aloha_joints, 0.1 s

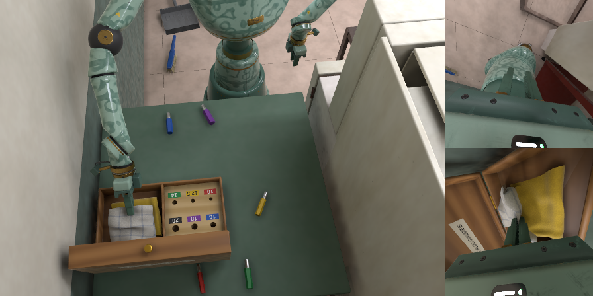R joints 57 55 -94 47 87 -17 -64, 549 -583 941, 60 -17 -78, -74 23 -63, 3. L joints 5 43 -93 86 15 -51 5, 39 256 701, 0 0 -100, 99 -16 0, 24. Torso joints 507. Base. Camera 1073 -476 2086, -47 17 -87, 38 93 -2
[0.081, 0.743, -1.621, 1.498, 0.265, -0.883, 0.086, 0.22, 1.002, 0.954, -1.641, 0.821, 1.513, -0.305, -1.120, 0.03, 0.507, 0.000, 0.000, 0.000]

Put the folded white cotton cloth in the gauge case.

[0.081, 0.743, -1.621, 1.498, 0.265, -0.883, 0.086, 0.22, 0.975, 0.950, -1.628, 0.825, 1.623, -0.414, -1.171, 0.00, 0.507, 0.000, 0.000, 0.001]
